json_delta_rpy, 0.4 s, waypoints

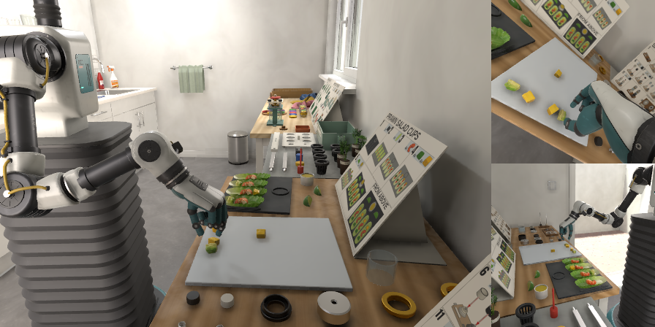R 465 -355 66, 0 0 -100, 100 -10 0, 14, tips 15 26 124, 15 67 126, 6 44 74, -10 40 66, -21 39 59. Base. Camera 550 -981 434, 0 95 -32, 100 -1 -2

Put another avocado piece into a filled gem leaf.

{"arm": {"position": {"x": -0.5, "y": -0.7, "z": -15.2}, "rotation": {"roll": 0.1, "pitch": 0.0, "yaw": 0.0}, "grip": 0.21, "thumb": {"thumb_x": 0.0, "thumb_y": -4.0, "thumb_z": 0.0}, "index": {"index_x": 0.0, "index_y": 4.0, "index_z": 0.0}, "middle": {"middle_x": -0.1, "middle_y": 0.1, "middle_z": 0.2}, "ring": {"ring_x": 0.0, "ring_y": 0.0, "ring_z": 0.1}, "little": {"little_x": -0.2, "little_y": 0.0, "little_z": -0.5}}, "base": {"forward": -0.1, "left": -0.2, "turn_left": 0.0}}
